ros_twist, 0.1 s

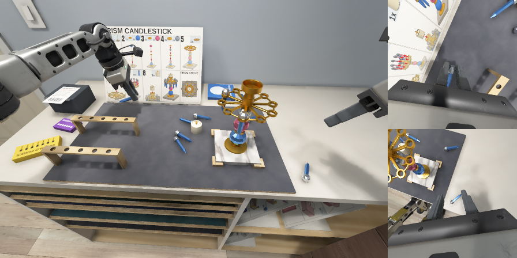R 408 -296 190, 36 23 -90, 52 -85 0, 42. L 625 256 90, 15 -21 -97, -96 -24 -10, 18. Base. Head 3 44. Camera 122 5 412, 72 4 -69, 6 -100 0

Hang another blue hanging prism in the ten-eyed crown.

right_twist: {linear: {x: 0.000, y: 0.000, z: 0.000}, angular: {x: 0.00, y: 0.00, z: 0.00}}
right_gripper: {position: 0.042}
left_twist: {linear: {x: -0.113, y: -0.220, z: 0.130}, angular: {x: -0.96, y: 0.19, z: -0.53}}
left_gripper: {position: 0.010}
cmd_vel: {linear: {x: 0.000, y: 0.000}, angular: {z: 0.00}}
head: {pan: 0.00, tilt: 0.00}
